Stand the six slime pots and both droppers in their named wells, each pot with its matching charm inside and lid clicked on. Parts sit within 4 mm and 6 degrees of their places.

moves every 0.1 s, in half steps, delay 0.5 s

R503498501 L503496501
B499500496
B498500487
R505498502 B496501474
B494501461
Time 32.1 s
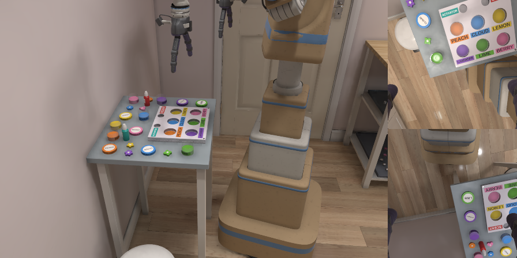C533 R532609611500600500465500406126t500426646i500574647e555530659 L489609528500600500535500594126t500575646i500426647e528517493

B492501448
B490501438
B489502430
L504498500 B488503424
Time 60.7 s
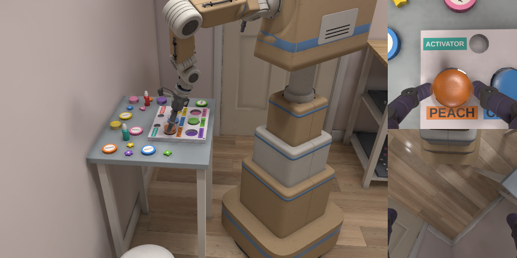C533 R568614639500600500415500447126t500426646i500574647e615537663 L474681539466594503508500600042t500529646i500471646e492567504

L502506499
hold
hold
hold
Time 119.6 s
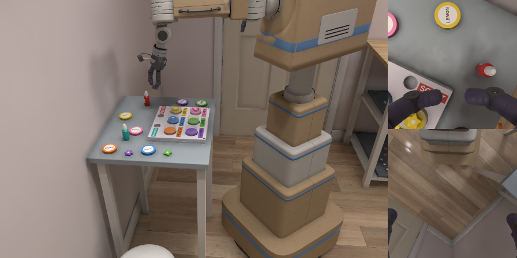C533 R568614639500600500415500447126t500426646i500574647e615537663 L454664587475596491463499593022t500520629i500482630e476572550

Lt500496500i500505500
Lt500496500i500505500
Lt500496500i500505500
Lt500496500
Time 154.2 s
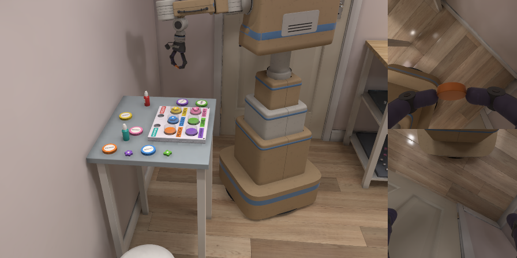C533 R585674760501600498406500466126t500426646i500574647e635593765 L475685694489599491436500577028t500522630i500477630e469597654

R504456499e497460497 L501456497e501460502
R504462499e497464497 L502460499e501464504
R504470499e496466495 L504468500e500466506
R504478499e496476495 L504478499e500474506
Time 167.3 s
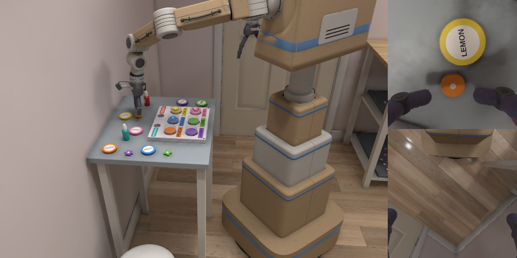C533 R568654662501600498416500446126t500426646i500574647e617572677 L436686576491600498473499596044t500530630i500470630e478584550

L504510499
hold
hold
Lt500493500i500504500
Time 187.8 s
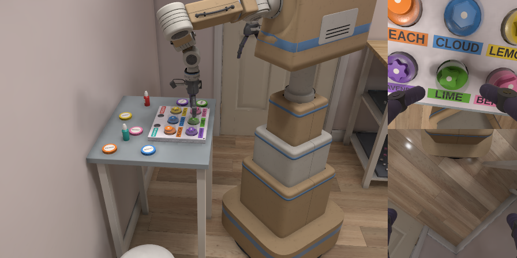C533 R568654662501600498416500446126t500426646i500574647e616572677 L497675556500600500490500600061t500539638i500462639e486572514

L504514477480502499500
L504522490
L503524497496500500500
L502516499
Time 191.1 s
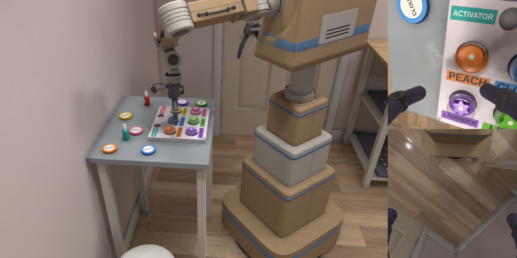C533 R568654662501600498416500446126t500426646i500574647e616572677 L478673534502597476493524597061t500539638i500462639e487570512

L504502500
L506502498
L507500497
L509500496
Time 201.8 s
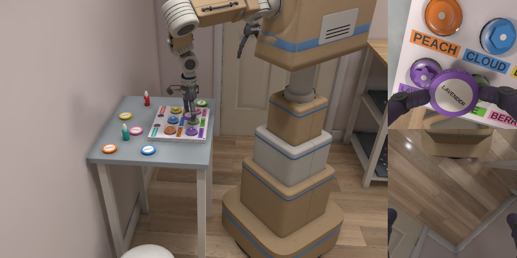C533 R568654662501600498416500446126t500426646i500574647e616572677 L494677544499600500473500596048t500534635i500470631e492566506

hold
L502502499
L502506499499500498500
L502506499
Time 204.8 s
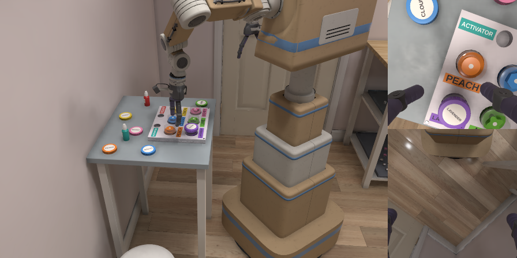C533 R568654662501600498416500446126t500426646i500574647e616572677 L476669531488599496473500596065t500540641i500459642e499559499

L390518473494500522500
L396528472496500521500
L407546477496500521500
L423562479495500519500
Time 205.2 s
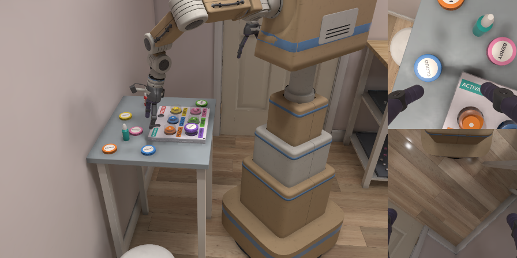C533 R568654662501600498416500446126t500426646i500574647e616572677 L453668525476597493473500596065t500540641i500459642e497561501

L450564488494502517500
L478554494497502514500
L497532497
L504512499500500504500
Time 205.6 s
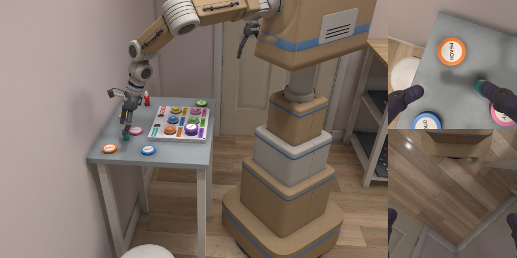C533 R568654662501600498416500446126t500426646i500574647e617572677 L429671519463592489473500596065t500540641i500459642e490567508

hold
hold
L504512499t500498497i500503497
L504524499t500496500i500507499
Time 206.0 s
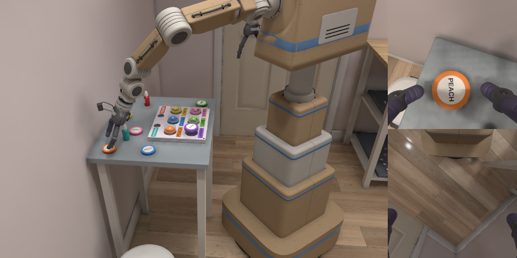C533 R568654662501600498416500446126t500426646i500574647e617572677 L417684516453587487473500596065t500540641i500459642e485578518

L504524499t500499499i500502497
L504514499t500497500i500505499
L504506499t500491498i500513497
Lt500501500i500500499
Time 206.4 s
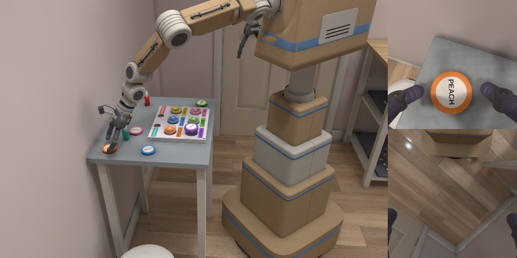C533 R568654662501600498416500446126t500426646i500574647e617572677 L417685516452587487473500596065t500540641i500459642e485579518

Lt500503499i500494500
Lt500504499i500493500
Lt500502499
Lt500499497i500504492
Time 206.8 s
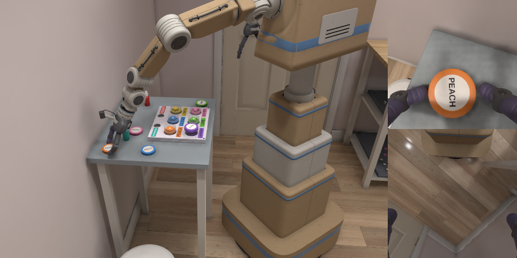C533 R568654662501600498416500446126t500426646i500574647e617572677 L417690516452587487473500596057t500538640i500464639e484583521

L503500501t500489493i500506496
L502502499t500493499i500509499
L499502498t500489497i500515497
L499502498t500488497i500523493
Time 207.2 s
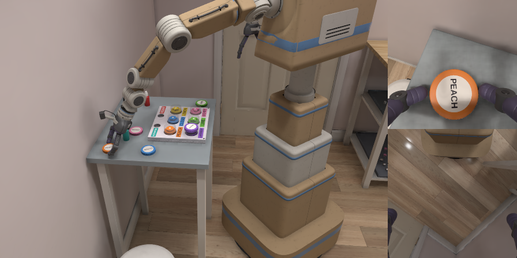C533 R568654662501600498416500446126t500426646i500574647e616572677 L417691516451586487473500596059t500538638i500463639e484584521

Lt500487496
Lt500487495i500520492
hold
Lt500487496i500519493
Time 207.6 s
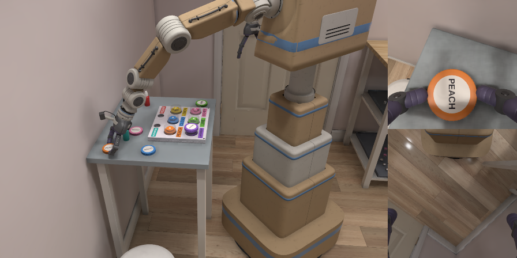C533 R568654662501600498416500446126t500426646i500574647e617572677 L417691516452587487473500596051t500533634i500466635e484585522

hold
hold
L504492500
L504482500
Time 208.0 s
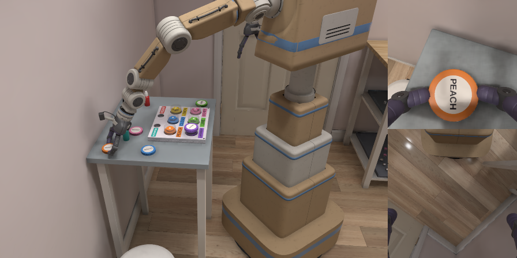C533 R568654662501600498416500446126t500426646i500574647e616572677 L416692516452587487473500596049t500534634i500469634e484585522

L503466501
L507450501
L523430508500498500500
L540416514500496500500
L563420524500496500500
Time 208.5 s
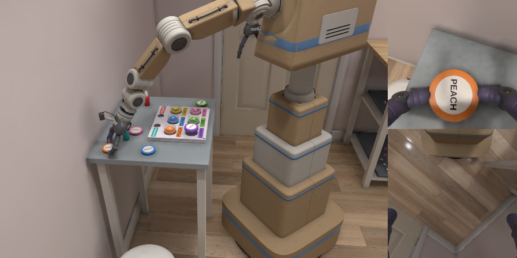C533 R568654662501600498416500446126t500426646i500574647e616572677 L416691516452587487473500596049t500534634i500469634e484585522

L581440530500496500500
L594458536e524472462
L599476538500496500500e520486475
L602488541
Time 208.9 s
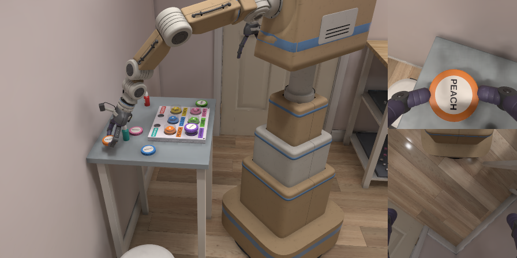C533 R568654662501600498416500446126t500426646i500574647e617572677 L420678517452586486472500596049t500534634i500469634e487573513

L604496538499496498500
L605504538499496498500
L602508539500496500500
L599520538500496500500
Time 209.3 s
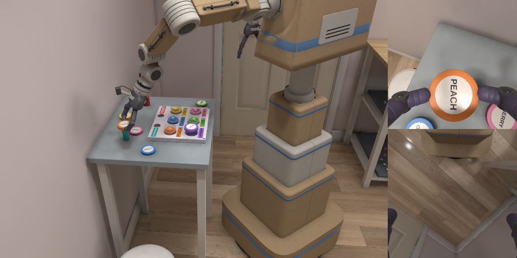C533 R568654662501600498416500446126t500426646i500574647e617572677 L435670523452586485470500595049t500534634i500469634e491566506

L591532535499496498500
L566542525499496498500
L540542514
L519526503
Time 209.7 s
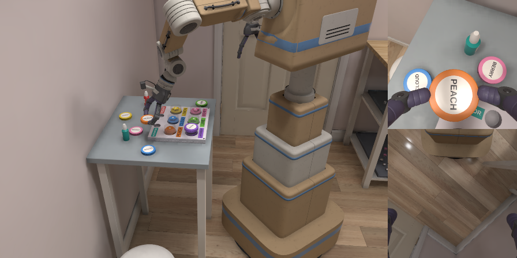C533 R568654662501600498416500446126t500426646i500574647e616572677 L456670532452586483468500595049t500534634i500469634e492565505

L508508499
hold
hold
L502498499
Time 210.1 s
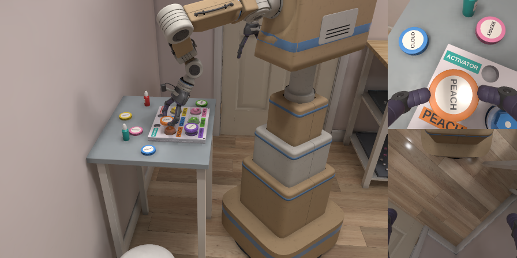C533 R568654662501600498416500446126t500426646i500574647e616572677 L472677538453586482465500594049t500534634i500469634e486574514

L502502499
L504506499502500499500
L504506499
L504504499t500487497i500519492
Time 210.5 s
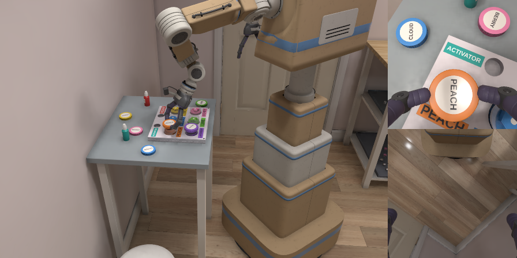C533 R568654662501600498416500446126t500426646i500574647e616572677 L473679538453586482465501594049t500534634i500469634e485577517

L503504501
L503504501
L504504499
L504504499
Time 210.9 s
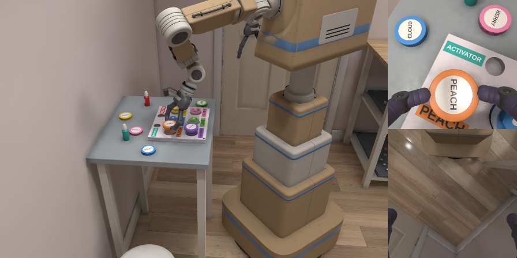C533 R568654662501600498416500446126t500426646i500574647e616572677 L473681538453587482465500594049t500534634i500469634e485577517

hold
hold
hold
L503494501t500493498i500510497
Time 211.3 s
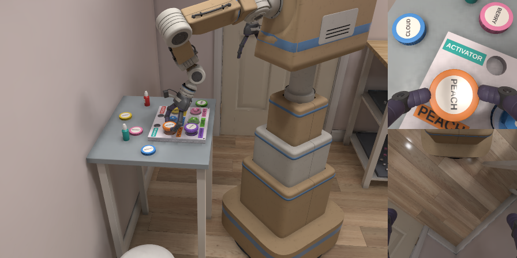C533 R568654662501600498416500446126t500426646i500574647e616572677 L473682538453587483465500594049t500535634i500470633e485578517

L502492499t500501500i500501500
Lt500502503i500498503
Lt500503505i500497506
Lt500505507i500495509
L502492499t500504504i500494506
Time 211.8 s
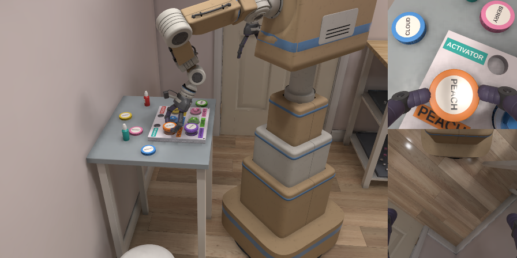C533 R568654662501600498416500446126t500426646i500574647e616572677 L473683538453587483465500594049t500535634i500470633e485578517

L501474497i500496502
L496458491502500495500t500500499i500498500
L476462462505502481500
L452476435509504468500i500499500e551424422
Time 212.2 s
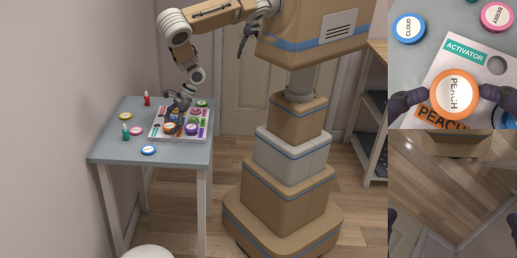C533 R568654662501600498416500446126t500426646i500574647e616572677 L473682538453587483465500594056t500538639i500466638e485578517

L437488422513508462500e551440434
L437498422515508462500
L442516424513506462500
L449532432513506462500i500499500
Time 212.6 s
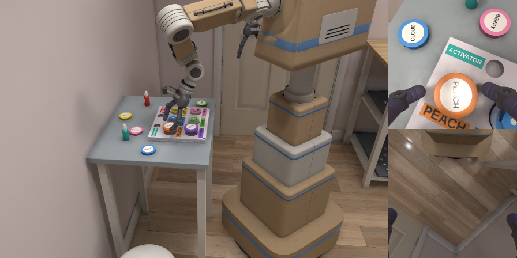C533 R568654662501600498416500446126t500426646i500574647e616572677 L472677537456588484465500594064t500541641i500461642e486574514

L468542457512506470500
L485540478509504479500
L499526492504502488500
L503508497
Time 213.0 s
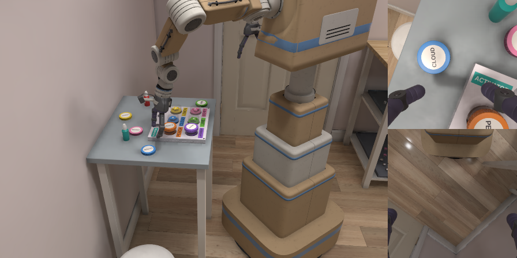C533 R568654662501600498416500446126t500426646i500574647e616572677 L460677521480598492469501595064t500541641i500461642e495563502

hold
hold
L504510499t500498498i500502497
L504524499t500495500i500506499
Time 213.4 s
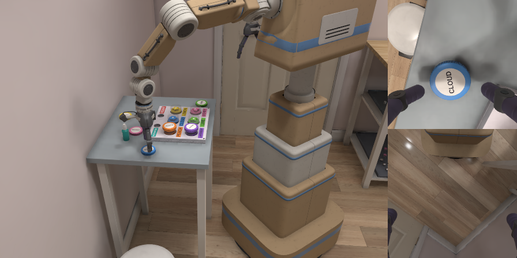C533 R568654662501600498416500446126t500426646i500574647e617572677 L454686513499600500473500596065t500541641i500460642e490569508

L504524499t500499499i500501497
L502514499t500497500i500505499
L502506499t500491498i500513497
Lt500500501i500501500
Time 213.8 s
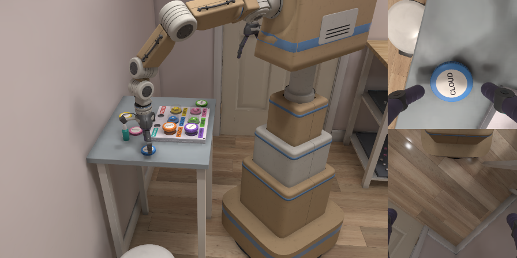C533 R568654662501600498416500446126t500426646i500574647e617572677 L454687513501600500473500596064t500541640i500461641e489571510

L506500498t500503499i500494500
L506500498498498501500t500504499i500493500
hold
Lt500502499
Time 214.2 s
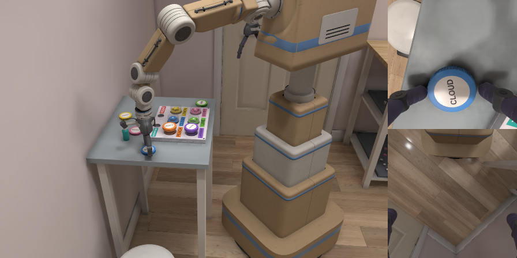C533 R568654662501600498416500446126t500426646i500574647e617572677 L454691513500600500473500596056t500537639i500465639e488574512

Lt500499498i500505492
L503500501t500489494i500507496
L504502499t500492499i500509499
L504504499t500489497i500515498
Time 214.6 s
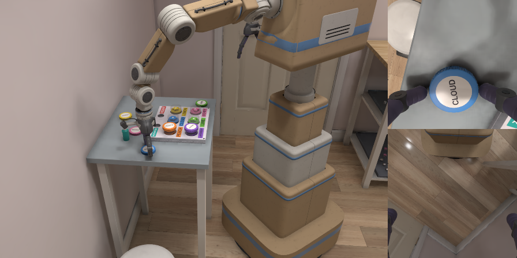C533 R568654662501600498416500446126t500426646i500574647e616572677 L454691513500600500472500596059t500538638i500463639e488574512

L504504499t500487496i500522493
hold
Lt500486495
Li500519493
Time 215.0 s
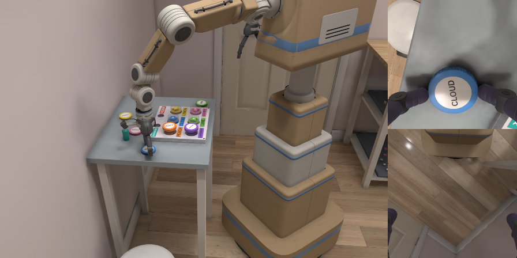C533 R568654662501600498416500446126t500426646i500574647e617572677 L454692513500600500473500596051t500534634i500466634e487574512

hold
Lt500487497
hold
L502498499
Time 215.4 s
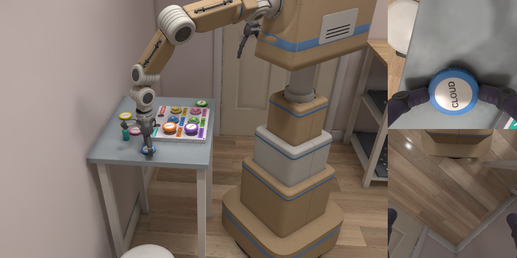C533 R568654662501600498416500446126t500426646i500574647e616572677 L454692513500600500473500596049t500534634i500469634e487575513

L502492499
L503482501
L503464503501498502500
L507450508
L520436533500494500500
L532434563500492500500
L543446586500490500500
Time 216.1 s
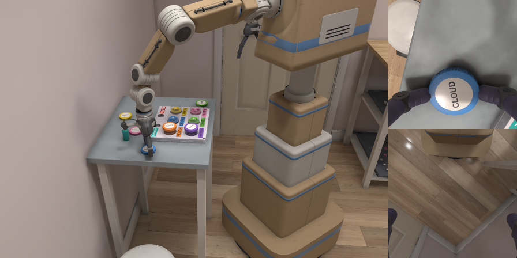C533 R568654662501600498416500446126t500426646i500574647e616572677 L454692513500600500473500596049t500534634i500470634e487575513

L549468597499490498500
L552484604499490498500
L552494604502490499500
L552500604502490499500
